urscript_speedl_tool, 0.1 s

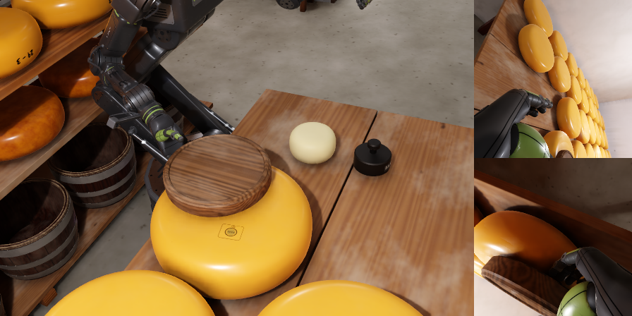R -191 742 912, 62 -25 -75, 16 97 -20, 60, tips 15 10 124, 21 85 126, 4 84 125, -12 85 122, -27 87 109. L 263 503 1287, -52 -9 -85, -76 -41 51, 96, tips 15 12 123, 21 -106 124, 4 -106 125, -13 -107 122, -28 -104 102. Camera 883, -5 64 76, 100 8 0

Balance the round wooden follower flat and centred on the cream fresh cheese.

speedl(in_tool([0.001, 0.000, 0.012, 0.00, 0.00, 0.00]), a=5) # right
rq_move(95) # right
set_thumb([0.000, 0.000, 0.000]) # right
set_index([0.000, 0.000, 0.000]) # right
set_middle([0.000, 0.000, 0.000]) # right
set_ring([0.000, 0.000, 0.000]) # right
set_little([0.000, 0.000, 0.000]) # right
speedl(in_tool([0.000, 0.000, 0.000, 0.00, 0.00, 0.00]), a=5) # left
rq_move(0) # left
set_thumb([0.000, 0.000, 0.000]) # left
set_index([0.000, 0.000, 0.000]) # left
set_middle([0.000, 0.000, 0.000]) # left
set_ring([0.000, 0.000, 0.000]) # left
set_little([0.000, 0.000, 0.000]) # left
